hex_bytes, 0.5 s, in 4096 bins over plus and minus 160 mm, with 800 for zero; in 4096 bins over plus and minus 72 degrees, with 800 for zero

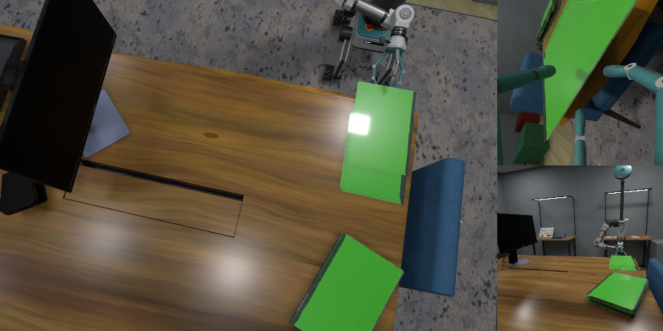R 590 1409 705, -19 29 -94, 6 96 29, 74, tips 0 -44 199, 36 21 199, -38 22 199. Base. Camera 1418, 1 97 25, 100 -1 0

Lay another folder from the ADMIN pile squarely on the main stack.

7FB732905800800800AE480087C8097B27CB8098587CA809800800800
